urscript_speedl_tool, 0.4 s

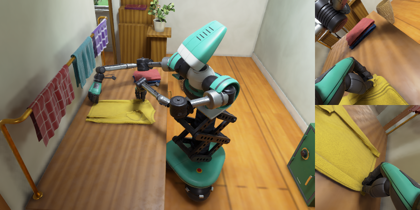R -408 921 1287, -21 98 -1, -4 -2 -100, 0, tips 14 38 125, 22 51 126, 4 48 126, -13 47 122, -28 49 110. L -81 920 1328, -1 100 0, 9 0 -100, 0, tips 15 -37 125, 22 -52 126, 4 -52 126, -13 -48 121, -28 -49 109. Base. Camera 1737, 1 59 81, 100 -2 0

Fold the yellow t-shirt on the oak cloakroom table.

speedl(in_tool([-0.002, 0.000, -0.008, 0.00, 0.00, 0.00]), a=5) # right
rq_move(255) # right
set_thumb([0.004, 0.034, -0.020]) # right
set_index([-0.004, -0.018, -0.011]) # right
set_middle([0.000, -0.011, -0.005]) # right
set_ring([0.000, 0.000, 0.000]) # right
set_little([0.000, 0.000, 0.000]) # right
speedl(in_tool([-0.001, 0.000, -0.008, 0.00, 0.00, 0.00]), a=5) # left
rq_move(255) # left
set_thumb([0.004, -0.023, -0.015]) # left
set_index([-0.001, 0.012, -0.008]) # left
set_middle([0.001, 0.007, -0.004]) # left
set_ring([0.000, 0.000, 0.000]) # left
set_little([0.000, 0.000, 0.000]) # left
set_base([0.000, 0.000, 0.000])
